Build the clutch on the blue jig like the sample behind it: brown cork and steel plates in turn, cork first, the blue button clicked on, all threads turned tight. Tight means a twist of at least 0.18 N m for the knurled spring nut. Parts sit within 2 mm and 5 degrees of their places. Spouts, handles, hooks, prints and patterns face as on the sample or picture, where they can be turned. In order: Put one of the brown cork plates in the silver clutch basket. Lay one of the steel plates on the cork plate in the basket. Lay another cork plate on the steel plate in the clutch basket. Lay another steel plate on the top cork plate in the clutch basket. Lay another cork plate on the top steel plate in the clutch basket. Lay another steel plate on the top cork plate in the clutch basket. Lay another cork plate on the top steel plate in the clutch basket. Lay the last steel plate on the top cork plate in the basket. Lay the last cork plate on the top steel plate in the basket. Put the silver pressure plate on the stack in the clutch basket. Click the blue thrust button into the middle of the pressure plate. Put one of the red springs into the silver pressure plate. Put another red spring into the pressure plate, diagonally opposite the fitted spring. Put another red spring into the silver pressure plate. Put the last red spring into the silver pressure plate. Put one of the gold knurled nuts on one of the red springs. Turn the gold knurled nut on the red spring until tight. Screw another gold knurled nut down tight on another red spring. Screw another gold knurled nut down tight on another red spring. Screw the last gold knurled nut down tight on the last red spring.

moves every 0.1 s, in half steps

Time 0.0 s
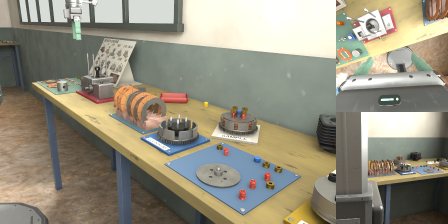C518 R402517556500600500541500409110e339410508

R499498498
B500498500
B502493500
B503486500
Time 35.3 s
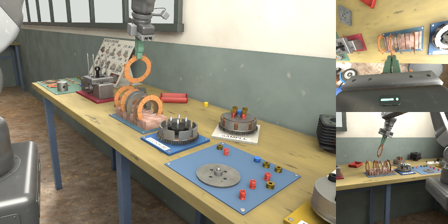C518 R478529493486594530553533421002e436430410

R544518433532508515500
R546518432533510517500
R545518430531510518500
R545518430530508516500
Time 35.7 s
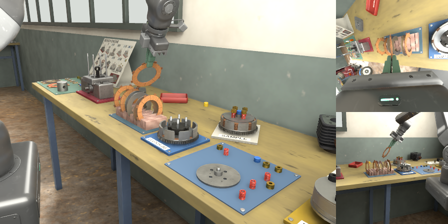C518 R488534479478582553541557429002e444428400

R546516432532508515500
R546516432532510515500
R546516432530510516500
R545516430530508516500
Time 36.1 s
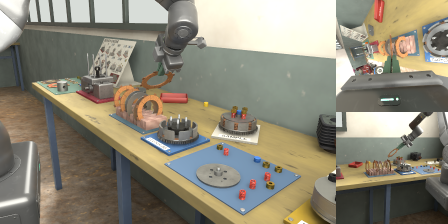C518 R498538465474565572529576442002e457431392

R547516429533508517500
R547518429533508517500
R546524432530508516500
R543542438530508514500
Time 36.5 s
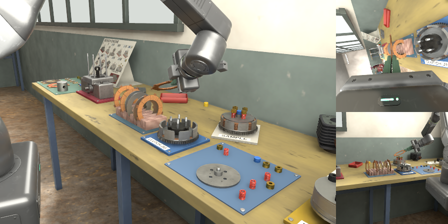C518 R509542450472542586515591461002e474439384

R537562445526508512500
R526580462518506509500
R512588478509502504500
R503576492
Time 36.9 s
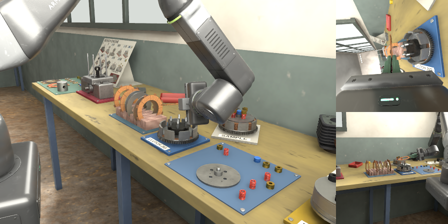C518 R515556442473528592508596473002e493456381

R499552498
R496526500
hold
hold
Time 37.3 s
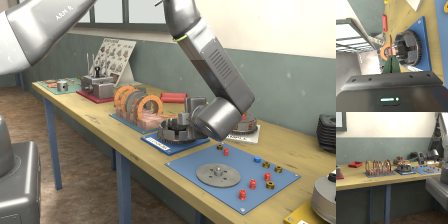C518 R515566441473528592508596473002e497461381

hold
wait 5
R499498503
hold
R498500501
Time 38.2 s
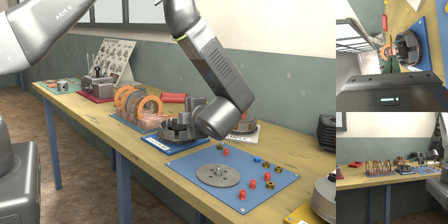C518 R516566441473528592508596473002e497461382

hold
hold
R497514499
R497530499
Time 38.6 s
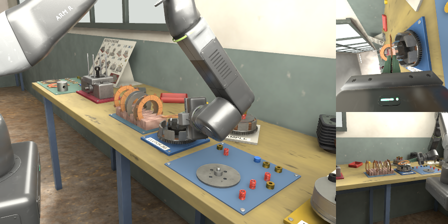C518 R515567441473528592508596473002e497462382

R498534501501502502500
R498528501
R497516499
R500508500499500498510
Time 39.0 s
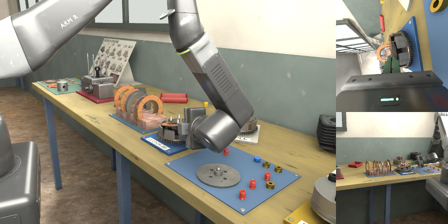C518 R515573441473527592507596473002e501468382

R498502501499500498507
hold
hold
hold
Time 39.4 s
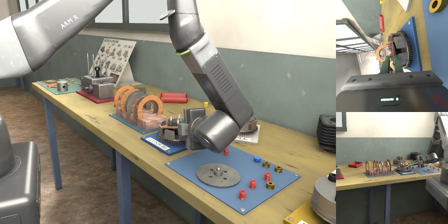C518 R515574441473528592508596473012e501468383

hold
hold
hold
R501494488
R504492478
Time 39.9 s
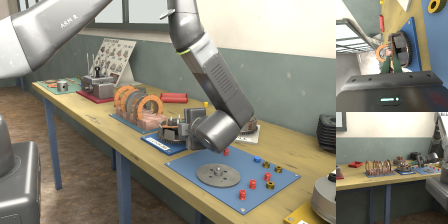C518 R516573440473528592508596473008e501467382

R508490471
R506492472
R503494483
hold
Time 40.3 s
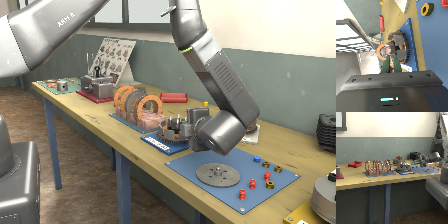C518 R517572435473528592508596473008e501466378

hold
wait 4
R496478502
R494460505496500497506
R480456523487496491500
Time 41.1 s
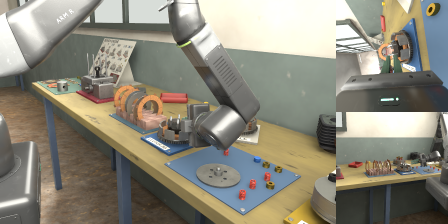C518 R517568436474529592508596472008e498462378

R470466542476492488500
R464476554468490485500
R464484554467490483500
R462488553467490483500
